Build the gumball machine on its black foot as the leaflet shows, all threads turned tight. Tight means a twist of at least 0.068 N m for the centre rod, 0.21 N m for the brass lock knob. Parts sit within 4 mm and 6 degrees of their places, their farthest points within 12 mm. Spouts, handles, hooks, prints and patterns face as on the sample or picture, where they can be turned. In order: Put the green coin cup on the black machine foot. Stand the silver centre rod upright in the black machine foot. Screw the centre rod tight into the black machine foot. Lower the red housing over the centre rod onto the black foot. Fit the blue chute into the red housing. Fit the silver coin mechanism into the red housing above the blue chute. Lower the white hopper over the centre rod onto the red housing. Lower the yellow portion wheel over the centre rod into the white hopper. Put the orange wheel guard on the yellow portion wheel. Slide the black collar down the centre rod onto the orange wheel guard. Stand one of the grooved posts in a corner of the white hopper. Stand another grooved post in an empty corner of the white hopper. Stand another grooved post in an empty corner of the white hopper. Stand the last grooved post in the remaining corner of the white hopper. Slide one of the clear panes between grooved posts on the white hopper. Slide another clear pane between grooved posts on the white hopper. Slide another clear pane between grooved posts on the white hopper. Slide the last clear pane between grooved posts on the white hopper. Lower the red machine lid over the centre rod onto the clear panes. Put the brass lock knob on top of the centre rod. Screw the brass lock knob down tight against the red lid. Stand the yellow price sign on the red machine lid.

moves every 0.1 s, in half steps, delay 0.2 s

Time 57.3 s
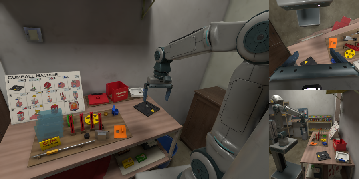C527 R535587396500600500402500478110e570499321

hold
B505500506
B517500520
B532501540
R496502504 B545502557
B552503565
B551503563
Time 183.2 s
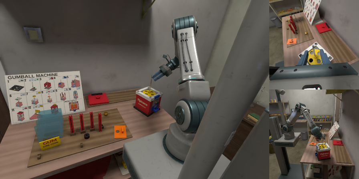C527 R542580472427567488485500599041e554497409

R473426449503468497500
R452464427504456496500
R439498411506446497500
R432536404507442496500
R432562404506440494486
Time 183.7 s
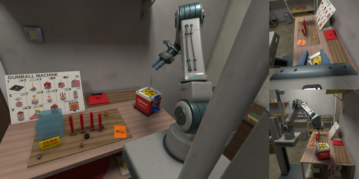C527 R534564458435570470456497590041e550488398

R435582407506442494500
R441592413506446494500
R445598417506450494500
R446600421504452496500
R448604426504452496500
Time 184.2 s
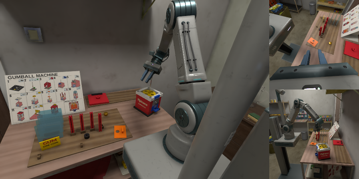C527 R518585434459574447418496557027e540488395

R449604427506452494500
R449604427507454496500
R449604427506454497500e428540509
R450604428504454496500
R450604431506454494500
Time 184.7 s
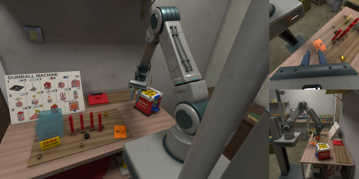C527 R505612415486578439402497518027e525496399

R457600438506460497500
R466592450504470499500
R479572470503482497500
R489550486501490499500
R497524497
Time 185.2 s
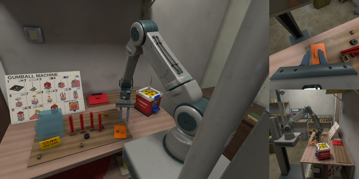C527 R495636401508580440401500487027e508510401

hold
hold
hold
R500500500
hold
hold
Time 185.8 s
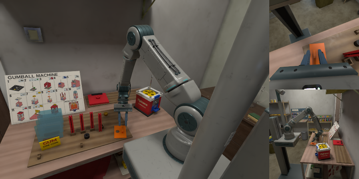C527 R495639401509580441401500485027e506512402

R500520500
R501540499
R501548499
R501542499
R501526501
R501510501
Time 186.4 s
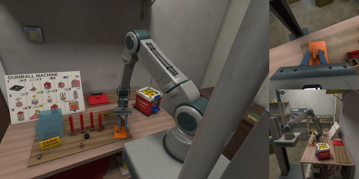C527 R495647400509580440401500485027e504519405

hold
R500500500500500500473
hold
R500500500
hold
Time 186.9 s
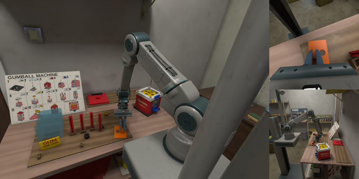C527 R495648401509580440401500485010e504520406

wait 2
R500480500
R500458500
R500424500
R501400499
R504378504500502500500
